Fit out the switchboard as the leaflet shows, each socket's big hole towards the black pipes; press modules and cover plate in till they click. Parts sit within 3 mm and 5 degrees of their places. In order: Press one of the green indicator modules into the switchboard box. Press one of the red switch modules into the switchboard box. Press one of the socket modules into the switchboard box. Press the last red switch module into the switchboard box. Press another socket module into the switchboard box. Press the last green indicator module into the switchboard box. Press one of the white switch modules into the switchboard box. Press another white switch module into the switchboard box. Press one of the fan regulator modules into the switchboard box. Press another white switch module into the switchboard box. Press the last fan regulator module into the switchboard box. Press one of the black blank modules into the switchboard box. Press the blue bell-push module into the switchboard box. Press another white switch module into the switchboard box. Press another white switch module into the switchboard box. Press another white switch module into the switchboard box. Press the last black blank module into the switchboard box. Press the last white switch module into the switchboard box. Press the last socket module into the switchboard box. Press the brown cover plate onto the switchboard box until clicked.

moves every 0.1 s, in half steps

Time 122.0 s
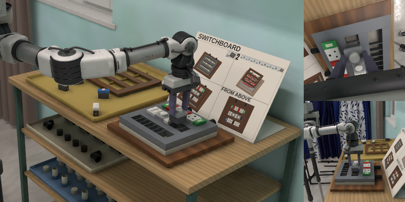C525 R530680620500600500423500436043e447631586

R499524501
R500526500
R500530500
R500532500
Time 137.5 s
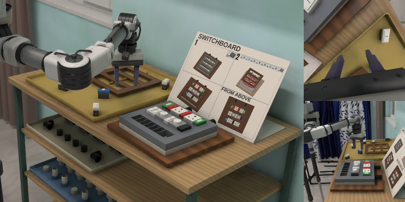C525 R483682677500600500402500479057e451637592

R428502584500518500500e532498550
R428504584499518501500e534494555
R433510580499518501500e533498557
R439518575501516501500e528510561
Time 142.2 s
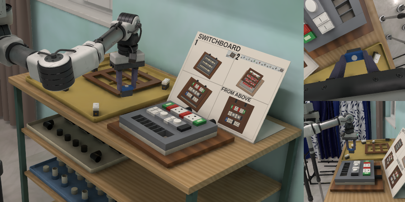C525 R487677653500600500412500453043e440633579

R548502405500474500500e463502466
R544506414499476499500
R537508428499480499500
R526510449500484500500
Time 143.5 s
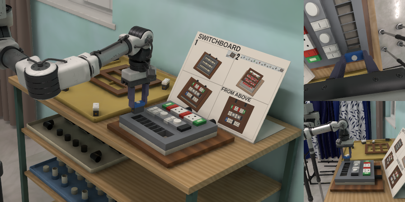C525 R496682634500600500423500436043e432637572

R499528501
R500528500
R500530500
R500532500
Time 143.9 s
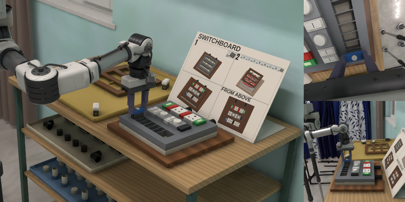C525 R496688633500600500423500437043e432640572

R500534500
R501538501e497514500
R501538501
R501532501
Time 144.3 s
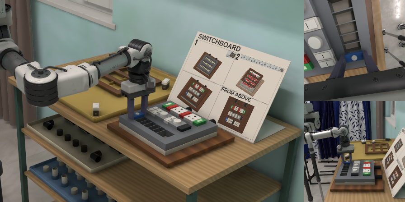C525 R496692634500600500423500437043e431642572

R501524501
R501514501
R500504503
R500502503
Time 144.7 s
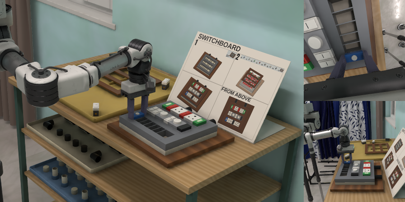C525 R496692634500600500423500437043e431642572

R501502501500498500500
hold
hold
R500502500500500500514
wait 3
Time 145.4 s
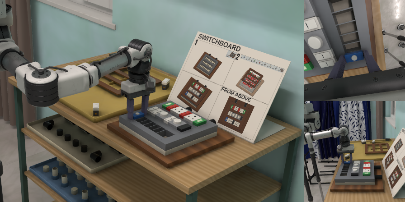C525 R496692634500600500423500436055e431642572

R501500501
hold
R500498500
R500490500
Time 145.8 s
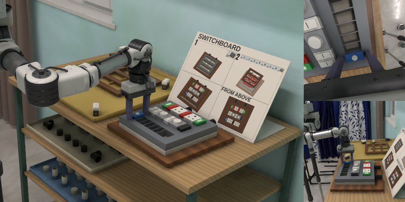C525 R496692634500600500423500436057e431642572

R499480501
R496470504500498500500
R491464505500496500500
R481468515501490501500e501478499
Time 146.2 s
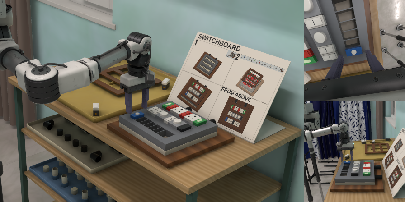C525 R495686635500600500424500435057e432640572

R471478524500482500500
R460486534500474500500
R453488540500468500500
R447494543500464500500
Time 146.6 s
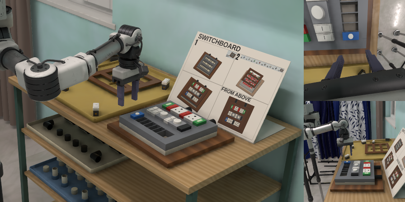C525 R486683642500600500439500421057e432638572

R447498546500462500500
R445500547501462501500e506500503
R445500547501462501500e507498505
R444502546500464500500e510500508
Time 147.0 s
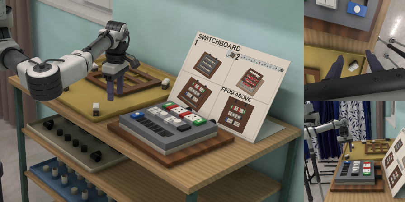C525 R475682652500600500463500407057e433638573

R444504546500464500500e514504512
R447510546500462500500e518508516
R450512543500464500500e519508518
R456520538500468500500e518510516
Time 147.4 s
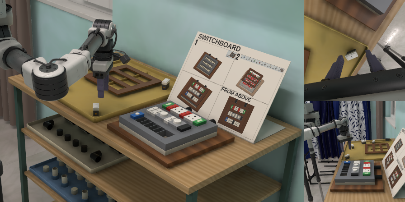C525 R463685661501600500488500401057e436639575

R463524531501470501500e513516515
R475530520501474501500e508516512
R482534513500478500500
R493528507500486500500
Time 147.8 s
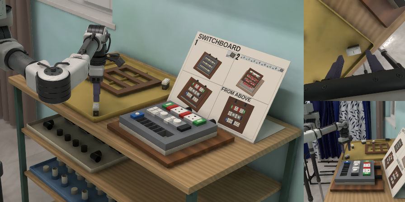C525 R458691665500600500506500400057e438642578

R498518504500490500500
R500510500
hold
hold
hold
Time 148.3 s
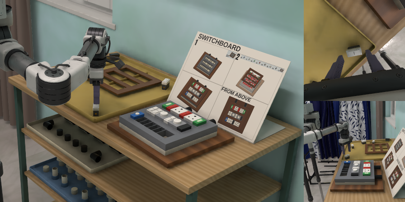C525 R458693665500600500509500400057e438644578

R500506500
R499514499
R497526500
R497536500500502500500
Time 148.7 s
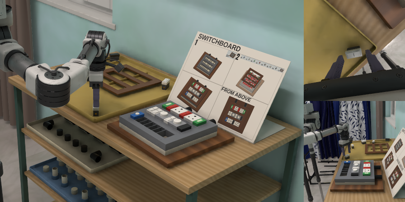C525 R458697665500600500509500400057e438645578

R500532500
R500522500
hold
hold
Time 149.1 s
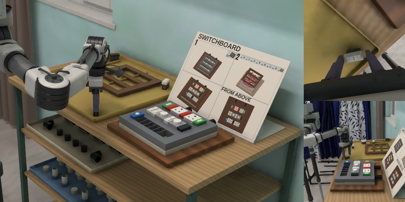C525 R458701665500600500508500400057e437648578

hold
R500500500500500500460
R500500500500500500460
R500500500500500500460
hold
R500500500500500500460
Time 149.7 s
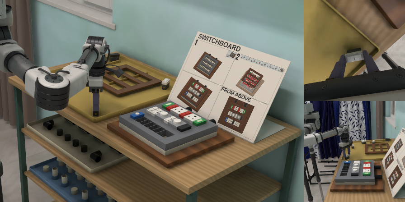C525 R458701665500600500508500400043e437648578

R500500500500500500490
R500496500500500500490
R500486500500500500490
R500466500
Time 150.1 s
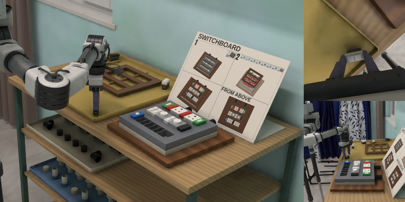C525 R458699665500600500508500400043e437647578

R500444500
R501434499500502500500e508460503
R506434495500508500500
R513442488501514501500e497460494
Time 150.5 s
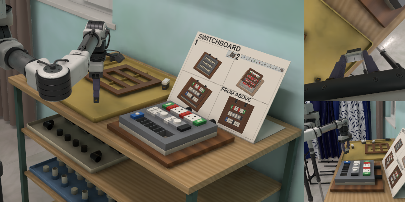C525 R459685664500600500504500400043e439640578

R524452478501520501500e489444488
R535464470500528500500e482442484
R546472461500532500500e480464483
R555482453500534500500e478486482
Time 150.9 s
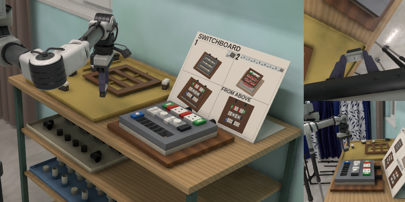C525 R467678658500600500484500401043e435631574

R560490448500536500500e478494482
R563496445500540500500e482498486
R563500445500540500500e486496491
R563500445499538499500
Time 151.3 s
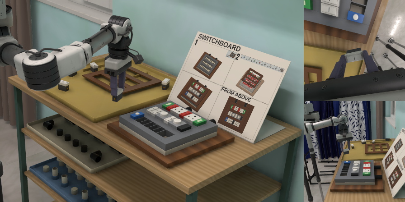C525 R480677646500600501457500410043e431630571

R563500445499538499500
R563502445500538500500
R562506446500538500500e500498500
R557508450500536500500e501494501
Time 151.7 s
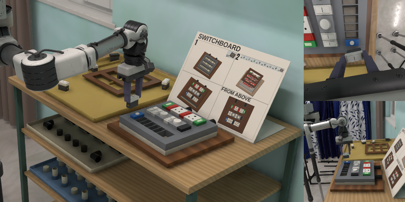C525 R493678635500600500434500425043e431630571

R549508458499530499500
R535510470499522499500
R522512483500514500500
R510510491500508500500
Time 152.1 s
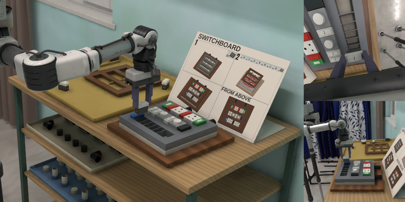C525 R500680629500600500424500435043e431631571

hold
R500500500
hold
hold
R500508503
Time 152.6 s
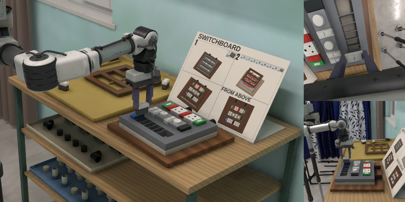C525 R500680629500600500423500436043e431631571

R500516503
R499522501
R500524500
R500528500
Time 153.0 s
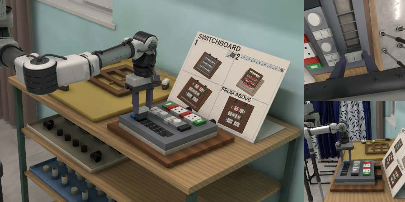C525 R500685629500600500423500436043e431633571

R500532500
R500534500
R500536500e501510501
R500538503
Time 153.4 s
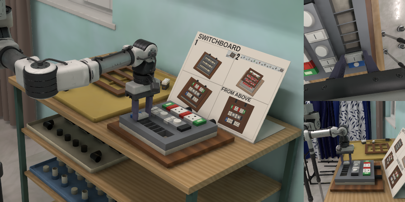C525 R500691629500600500423500436043e431636571

R501534501
R501532501
R501522501
R500512503
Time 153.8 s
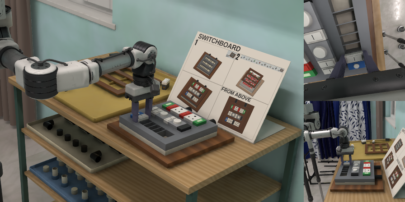C525 R500693629500600500423500436043e431637571

R500502503
R500500503
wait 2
R501498501501500501514
hold
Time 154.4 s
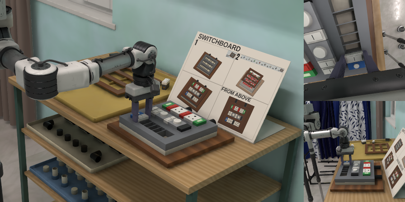C525 R500693629500600500423500436043e431637571

hold
hold
hold
R500500500
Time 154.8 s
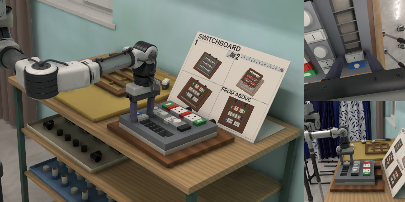C525 R500692629500600500423500436057e431637571

R500496500
R500486500
R497474503499502499500
R491462508
